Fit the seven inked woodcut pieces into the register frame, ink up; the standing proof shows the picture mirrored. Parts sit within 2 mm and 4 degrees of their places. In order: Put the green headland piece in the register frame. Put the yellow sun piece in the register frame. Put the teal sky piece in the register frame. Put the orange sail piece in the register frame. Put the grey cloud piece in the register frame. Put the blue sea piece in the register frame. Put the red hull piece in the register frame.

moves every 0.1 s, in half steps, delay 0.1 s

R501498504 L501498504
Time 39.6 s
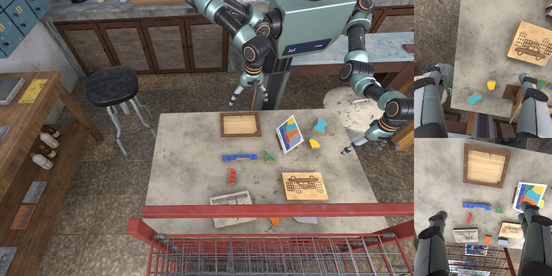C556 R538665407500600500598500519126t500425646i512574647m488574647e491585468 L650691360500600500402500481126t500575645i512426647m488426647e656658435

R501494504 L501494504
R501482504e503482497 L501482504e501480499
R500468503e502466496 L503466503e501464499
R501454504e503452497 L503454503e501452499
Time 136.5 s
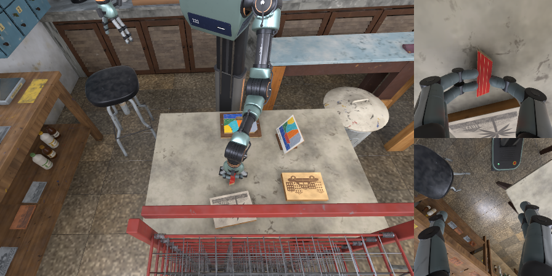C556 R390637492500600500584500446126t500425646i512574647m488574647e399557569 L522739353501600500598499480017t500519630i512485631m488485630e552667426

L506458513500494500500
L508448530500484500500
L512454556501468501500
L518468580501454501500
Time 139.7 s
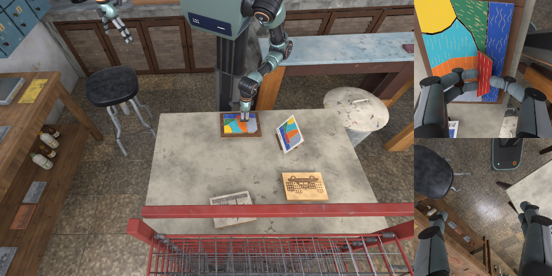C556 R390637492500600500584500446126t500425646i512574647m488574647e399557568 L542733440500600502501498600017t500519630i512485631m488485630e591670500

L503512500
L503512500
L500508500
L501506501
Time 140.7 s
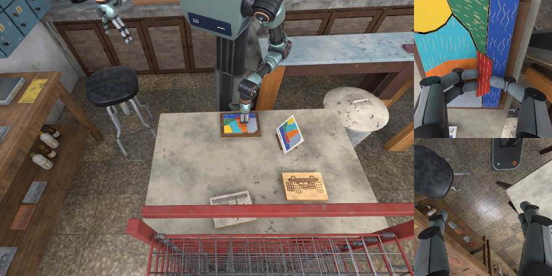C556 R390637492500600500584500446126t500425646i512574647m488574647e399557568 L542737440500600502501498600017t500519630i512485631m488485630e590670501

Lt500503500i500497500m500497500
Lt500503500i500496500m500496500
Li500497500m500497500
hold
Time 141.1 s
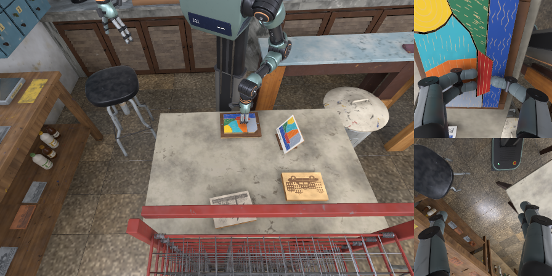C556 R390637492500600500584500446126t500425646i512574647m488574647e399557568 L542737440500600502501498600022t500521630i512482631m488482630e590670501

hold
L501494499
L503482500
L501468501i500499500m500499500
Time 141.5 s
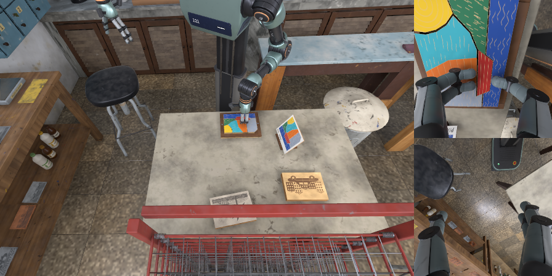C556 R390637492500600500584500446126t500425646i512574647m488574647e399557568 L542736439500600502501498600025t500522629i512481631m488481631e591670501

L501456501
L503442500t500507501i500491500m500492500
L503428500t500513504i500483506m500484506
L501434501t500514507i500485507m500485507
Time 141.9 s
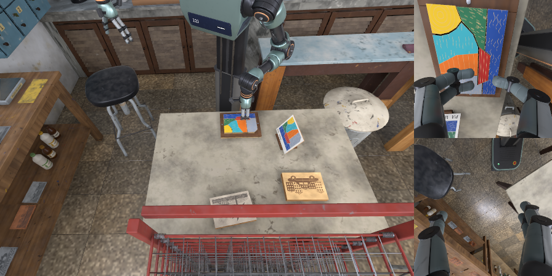C556 R390637492500600500584500446126t500425646i512574647m488574647e399557568 L542725440500600502501498600033t500526630i512476631m488476631e593669499

L501456501i500489506m500489506
L503476500m500495503
hold
hold
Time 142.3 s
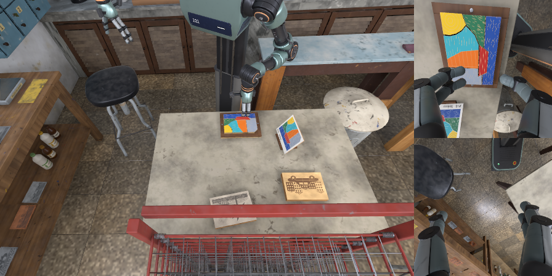C556 R390637492500600500584500446126t500425646i512574647m488574647e399557568 L542717440500600502501498600058t500538637i512462638m488463638e597669495

hold
hold
Lt500501500
Lt500501501
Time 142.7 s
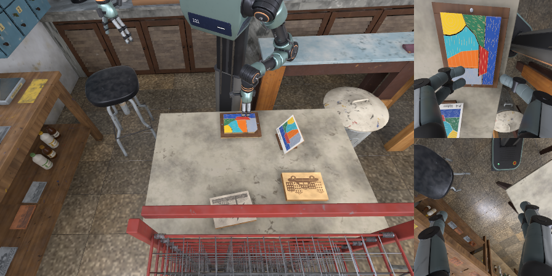C556 R390637492500600500584500446126t500425646i512574647m488574647e399557568 L542717440500600502501498600059t500538637i512462638m488462639e597669495

hold
L501498501
hold
hold
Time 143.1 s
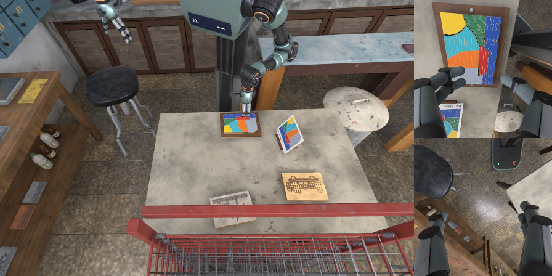C556 R390637492500600500584500446126t500425646i512574647m488574647e399557568 L542717440500600502501498600060t500539638i512462638m488462639e597669495

done
